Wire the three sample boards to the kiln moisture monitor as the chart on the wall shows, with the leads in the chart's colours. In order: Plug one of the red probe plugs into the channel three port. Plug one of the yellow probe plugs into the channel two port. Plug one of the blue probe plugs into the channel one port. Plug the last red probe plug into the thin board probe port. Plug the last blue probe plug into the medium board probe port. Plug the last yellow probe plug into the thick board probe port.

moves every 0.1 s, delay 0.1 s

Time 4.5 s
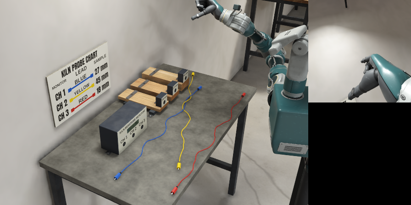C532 R537636660401508494490434574072t515488623i515606624m506544574r490540566l479539560e639702680

R478493457543499510500e466526499
R481495448545500512500e468520497
R483500439548502515500e467519495
R485506429551502517500
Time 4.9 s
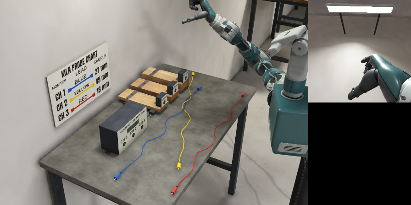C532 R528632643400497495502402521072t515488623i515606624m506544574r490540566l479539560e623713680

R487512420553503520500
R491518413554503523500
R495526408555503526500
R500534404556502530500
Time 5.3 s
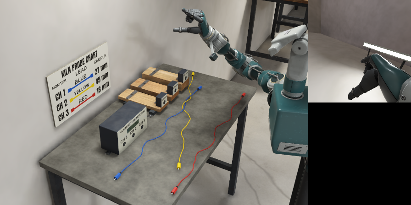C532 R522636611404473489528420447072t515488623i515606624m506544574r490540566l479539560e605718676

R505543404556500534500
R508551406555498536500e456502478
R510560410555496539500e456499475
R510567416554493542500
